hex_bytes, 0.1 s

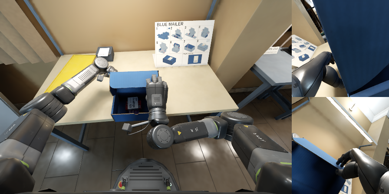R 20 344 327, -3 45 89, -1 -89 45, 13, tips 15 34 126, 24 61 127, 4 63 127, -13 58 121, -27 53 109. L -82 512 422, 29 92 -27, -96 27 -10, 75, tips 15 -5 126, 20 -94 127, 4 -95 125, -12 -99 121, -28 -99 105. Base. Head 0 49. Camera 1337, 0 80 60, 100 0 0

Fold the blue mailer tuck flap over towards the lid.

84D7DD8088667FE7FDE0C8008008007F17FF7F88008008008008227FE8008008007FB8037FF80080080028F80080D7FE800800800800800800800800800800800800800800800800800
